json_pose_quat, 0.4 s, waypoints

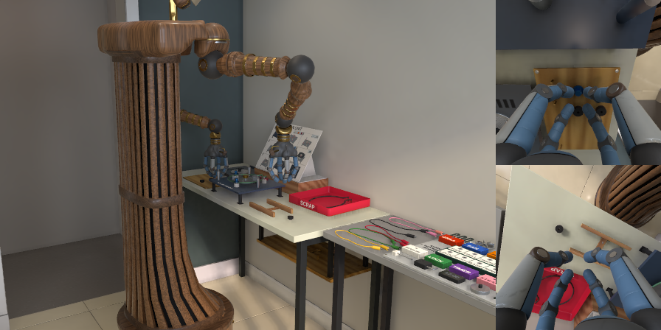R 377 -386 179, 0 0 -100, 42 91 0, 36, tips 0 -28 179, 27 0 178, 0 27 178, -28 0 179. L 441 266 62, -1 -1 -100, -78 -63 1, 33, tips 0 26 179, 26 0 179, 0 -26 178, -25 0 178. Base. Camera -1232 -2184 789, 60 77 -22, 79 -61 0
{"right": {"position": [0.377, -0.386, 0.179], "rotation": [0.001, -0.218, -0.976, -0.001], "gripper": 0.036, "thumb": [0.000, -0.028, 0.179], "index": [0.027, 0.000, 0.178], "middle": [0.000, 0.027, 0.178], "ring": [-0.028, 0.000, 0.179]}, "left": {"position": [0.441, 0.266, 0.062], "rotation": [0.003, 0.902, -0.432, -0.001], "gripper": 0.033, "thumb": [0.000, 0.026, 0.179], "index": [0.026, 0.000, 0.179], "middle": [0.000, -0.026, 0.178], "ring": [-0.025, 0.000, 0.178]}, "base": [0.000, 0.000, 0.000]}

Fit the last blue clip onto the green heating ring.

{"right": {"position": [0.376, -0.386, 0.179], "gripper": 0.035, "thumb": [0.000, -0.028, 0.178], "index": [0.028, 0.000, 0.179], "middle": [0.000, 0.028, 0.179], "ring": [-0.028, 0.000, 0.178]}, "left": {"position": [0.441, 0.265, 0.027], "rotation": [0.002, 0.902, -0.432, 0.001], "gripper": 0.032, "thumb": [0.000, 0.026, 0.178], "index": [0.026, 0.001, 0.179], "middle": [0.001, -0.026, 0.178]}}
